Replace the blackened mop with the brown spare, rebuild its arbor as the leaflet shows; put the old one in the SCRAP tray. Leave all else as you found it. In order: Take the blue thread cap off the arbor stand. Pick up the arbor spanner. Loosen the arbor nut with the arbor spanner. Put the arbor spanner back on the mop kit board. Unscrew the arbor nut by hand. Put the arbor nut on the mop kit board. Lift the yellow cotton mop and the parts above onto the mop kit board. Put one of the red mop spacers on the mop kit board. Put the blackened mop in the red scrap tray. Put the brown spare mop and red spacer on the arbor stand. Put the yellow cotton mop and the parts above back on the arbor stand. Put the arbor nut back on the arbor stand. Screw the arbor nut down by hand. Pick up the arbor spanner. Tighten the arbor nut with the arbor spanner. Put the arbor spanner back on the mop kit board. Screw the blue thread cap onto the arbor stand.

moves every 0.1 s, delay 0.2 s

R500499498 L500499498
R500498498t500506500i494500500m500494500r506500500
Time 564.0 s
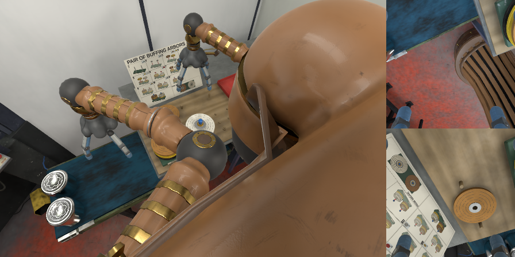C559 R502680435500600500433500426195t500390679i609500679m500609679r391500679e580621367 L417675342500600500567500574195t500610679i610500679m500390679r390500679e506595287 E452559

Rt500512500i489500500m500489500r511500500
Rt500511500i489500500m500489500r511500500
Rt500509500i489500500m500489500r511500500
Rt500506500i489500500m500489500r511500500
Rt500505500i489500500m500489500r511500500
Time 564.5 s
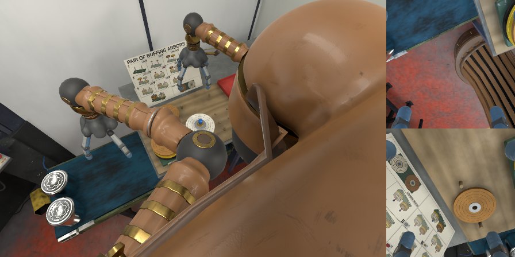C559 R502680435500600500433500426176t500402679i598500679m500598679r402500679e580621367 L417675342500600500567500574195t500610679i610500679m500390679r390500679e506595287 E452559

Rt500505500i489500500m500489500r511500500
Rt500507500i489500500m500489500r511500500
R500498498t500508500i489500500m500489500r511500500
R500497497t500508500i489500500m500489500r511500500
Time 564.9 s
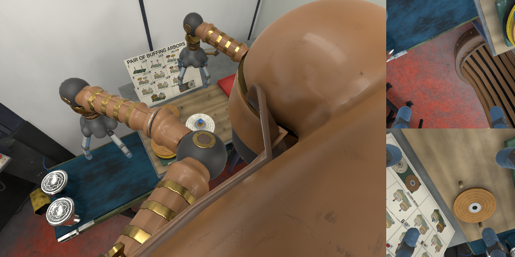C559 R502680435500600500433500426156t500409679i585500679m500585679r415500679e580621367 L417675342500600500567500574195t500610679i610500679m500390679r390500679e506595287 E452559

Rt500508500i489500500m500489500r511500500
Rt500509500i489500500m500489500r511500500
Rt500509500i488500500m500488500r512500500
Rt500509500i488500500m500488500r512500500
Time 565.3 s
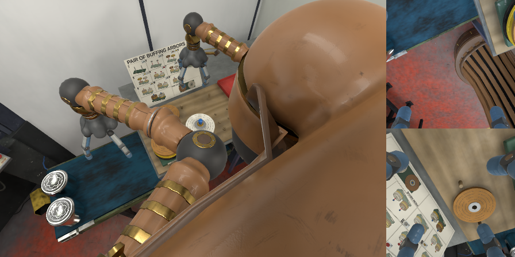C559 R501680435500600500433500426133t500419679i572500679m500572679r428500679e580621367 L417675342500600500567500574195t500610679i610500679m500390679r390500679e506595287 E452559

Rt500509500i488500500m500488500r512500500
Rt500511500i487500500m500487500r513500500
Rt500512500i487500500m500487500r513500500
Rt500512500i487500500m500487500r513500500
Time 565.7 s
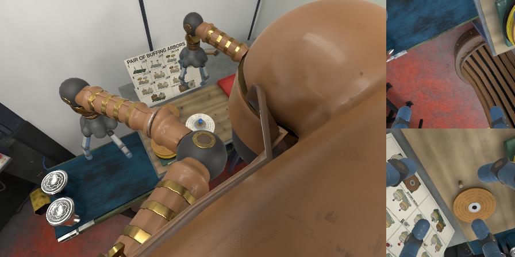C559 R502680435500600500433500426108t500431679i558500679m500558679r442500679e580621367 L417675342500600500567500574195t500610679i610500679m500390679r390500679e506595287 E452559

R500498498t500513500i487500500m500487500r513500500
R500492498t500513500i487500500m500487500r513500500e498494501 L500493498e498494501
R501485498t500513499i487500499m500487499r513500499e498486501 L500485498e498486501
R501480498t500513499i492500499m500492499r508500499e498480501 L500480499e498481501
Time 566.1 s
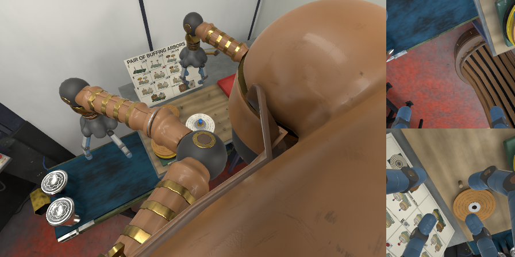C559 R501680435500600500433500426077t500446679i543500679m500543679r457500679e580621367 L417675341500600500567500574195t500610679i610500679m500390679r390500679e506595287 E452559

R500481498t500513500i494500500m500494500r506500500e498481501 L500482498e498482501
R500486498t500512500i496500500m500496500r504500500e498487502 L500487498e498488501
Rt500502500i498500499m500498499r502500499e498495502
Rt500507496i486500494m500486494r514500494
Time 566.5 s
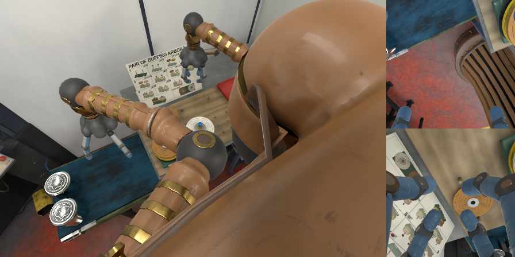C559 R502680435500600500433500426048t500465679i532500679m500532679r468500679e580621367 L417675342500600500567500574195t500610679i610500679m500390679r390500679e505595287 E452559

Rt500504500i499500500m500499500r501500500
Rt500506499i494500498m500494498r506500498
Rt500510496i488500494m500488494r512500494
Rt500500501i504500502m500504502r496500502 B500499499
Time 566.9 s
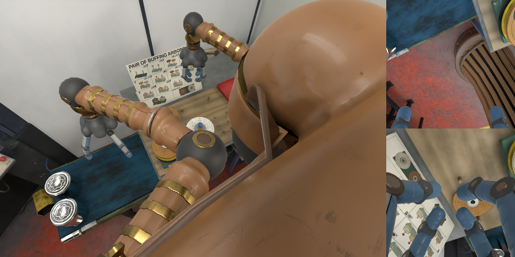C559 R502680435500600500433500426036t500470678i526500677m500526677r474500677e580621366 L417675342500600500567500574195t500610679i610500679m500390679r390500679e505595287 E452559

Rt500501500i499500500m500499500r501500500 B499494496
Rt500495503i511500505m500511505r489500505 B499487491
R502500500t500497502 B498479486
B497471481
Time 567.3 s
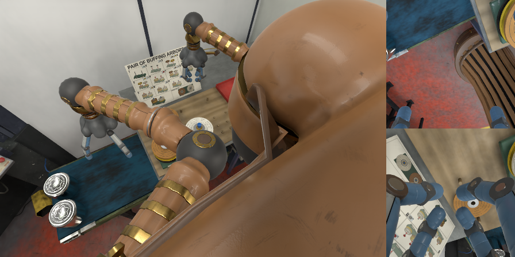C559 R502679436501600500433500426032t500473677i524500677m500524677r476500677e582621368 L418675342500600500567500574195t500610679i610500679m500390679r390500679e507595288 E452559

Rt500499501 B496465477
B496461473
B496459471
B495457470
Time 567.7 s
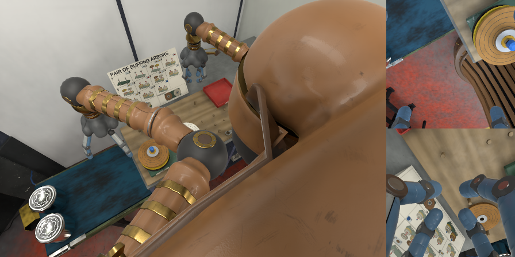C559 R503680435500600500433500426040t500470679i530500678m500530678r470500678e578621366 L418675342500600500567500574195t500610679i610500679m500390679r390500679e504595285 E452559

B495457470
B495458471
B496461473
B496465476
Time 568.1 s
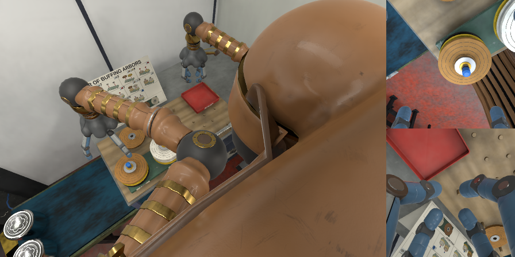C559 R502680435500600500433500426040t500470679i530500678m500530679r470500679e577621366 L417675341500600500567500574195t500610679i610500679m500390679r390500679e503595285 E452559

B497470479
B498477484
B499484489
B499492494
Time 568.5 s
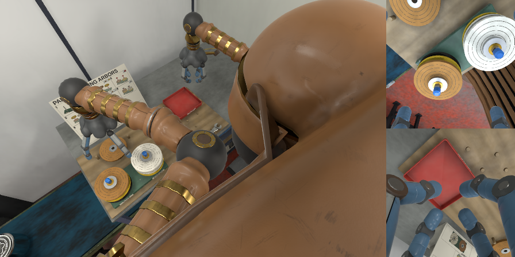C560 R501680434500600500433500426040t500470679i530500679m500530679r470500679e577621365 L416675341500600500567501574195t500610679i610500679m500390679r390500679e503595285 E452559

hold
hold
hold
hold
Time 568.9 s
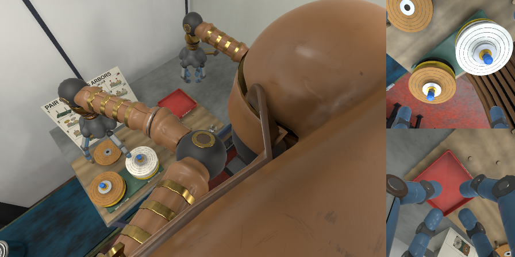C559 R501679434500600500433500426040t500470679i530500679m500530679r470500679e579621366 L416675341500600500567500574195t500610679i610500679m500390679r390500679e505595287 E452559

hold
hold
hold
hold
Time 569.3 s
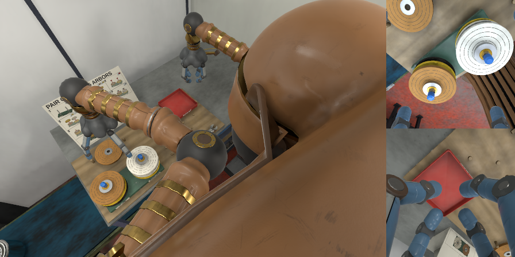C559 R502680435500600500433500426040t500470679i530500679m500530679r470500679e580621367 L417675342500600500567500574195t500610679i610500679m500390679r390500679e506595287 E452559

hold
hold
E510500
E535501
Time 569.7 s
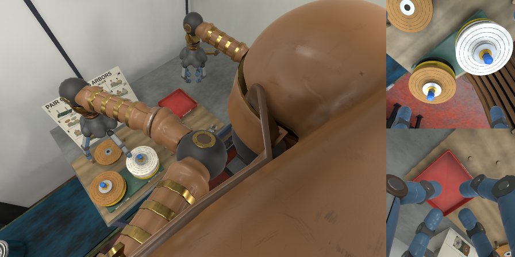C559 R501680435500600500433500426040t500470679i530500679m500530679r470500679e580621367 L417675342500600500567500574195t500610679i610500679m500390679r390500679e506595287 E452559

E567503
E592504
E599504
E585503
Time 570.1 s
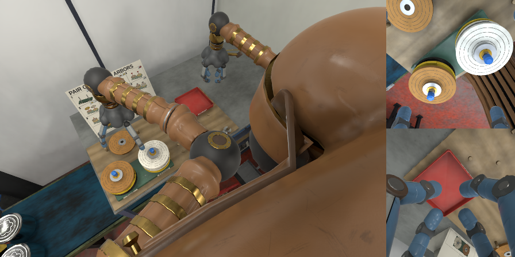C560 R537680432500600500421500439040t500470679i530500679m500530679r470500679e602621351 L437675355500600500579500561195t500610679i610500679m500390679r390500679e515595285 E462559

E555502
hold
hold
hold
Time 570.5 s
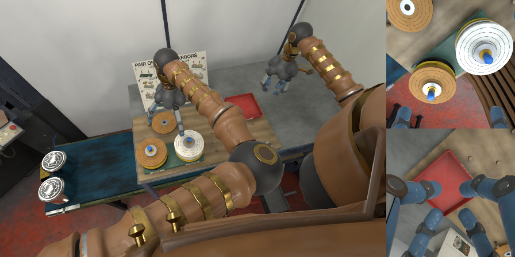C561 R602679408500600500405500469040t500470679i530500679m500530679r470500679e636621310 L482675369500600500595500531195t500610679i610500679m500390679r390500679e532595278 E482560

hold
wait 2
R495499500501499501500 L492498495500498500500
R489498502501497503500 L482497491500496500500
R479498504502495505500 L468496485500494500500
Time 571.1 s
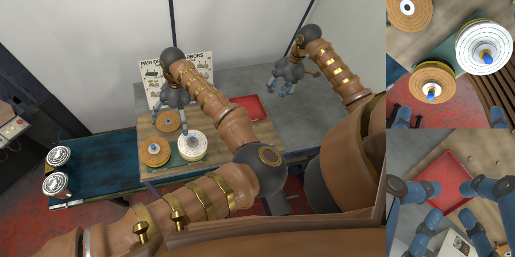C561 R605679406500600500404500471040t500470679i530500679m500530679r470500679e638621308 L485675370500600500596500529195t500610679i610500679m500390679r390500679e533595277 E483560

R470497506503493507500 L456495481500491500500
R460496508504490510500 L450494478500490500500
R453494509505489512500 L449494477500490500500
R450493508505489513500 L449494477500489500500
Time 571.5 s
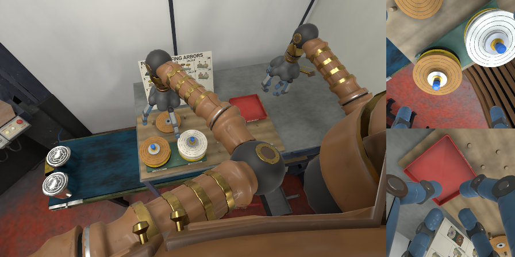C561 R596679409493600502407494464040t500470679i530500679m500530679r470500679e635622309 L472673364500600500592500538195t500610679i610500679m500390679r390500679e531595279 E483560

R449492506505489514500 L450494478499489500500
R449489504505490514500 L450494478499489501500e484505520
R449487502505490514500 L450494478500489501500e482506521
R450486500505490515500 L449494477500490500500e480504524
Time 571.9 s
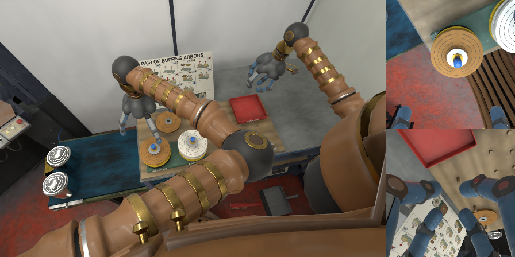C561 R572676414471595506419479446040t500470679i530500679m500530679r470500679e629627313 L447670354501600500584499554195t500610679i610500679m500390679r390500679e526595288 E483560

R450484499504491515500 L449494477499490500500
R450482498504492515500 L449494477499489501500
R451480497504492515500 L449494477500489501500
R453479495504493516500 L450494477500489500500
